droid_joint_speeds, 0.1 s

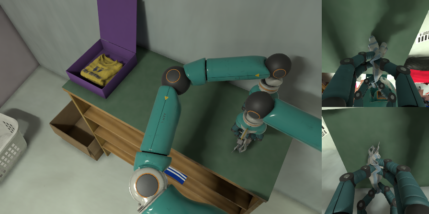R joints 145 33 -76 93 107 -93 -3, 437 86 970, 15 1 -99, -9 100 -1, 0, tips 0 -6 142, 12 7 144, -12 5 144. L joints 137 55 -79 83 -63 103 -24, 519 95 971, -15 -2 -99, 8 -100 1, 0, tips 0 6 142, 12 -8 145, -12 -7 144. Torso joints 323. Base. Camera -26 42 1758, 41 37 -83, 61 -79 -6

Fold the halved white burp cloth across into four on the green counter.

[-0.01, -0.16, -0.02, -0.12, -0.05, 0.03, 0.03, 1.00, 0.000, 0.000, 0.000, 0.000, 0.000, 0.000, 0.000, 0.000, 0.000, -0.06, 0.14, 0.00, 0.12, -0.03, -0.02, -0.04, 1.00, 0.000, 0.000, 0.000, 0.000, 0.000, 0.000, 0.000, 0.000, 0.000, 0.000, 0.000, 0.000, 0.00]
